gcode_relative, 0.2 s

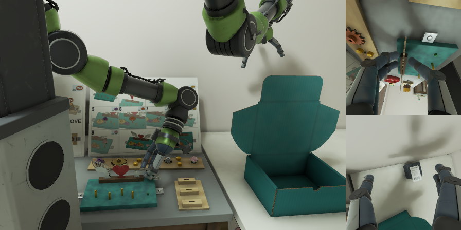R 729 -423 348, 56 -20 -81, 21 -91 37, 126, tips 0 -75 146, 12 74 147, -12 74 147. L 272 -115 48, -12 46 -88, -93 -36 -6, 18, tips 0 18 146, 12 -17 146, -12 -17 147. Base. Camera -356 -356 463, 91 24 -33, 27 -96 3

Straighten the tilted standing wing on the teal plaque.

T2 G91 G1 X0.0 Y0.0 Z0.0 A0.0 B0.0 C0.0 S10.3
T2 M100 (thumb) 0.0 -5.6 0.0
T2 M100 (index) 0.0 3.6 0.1
T2 M100 (middle) 0.0 4.6 0.1
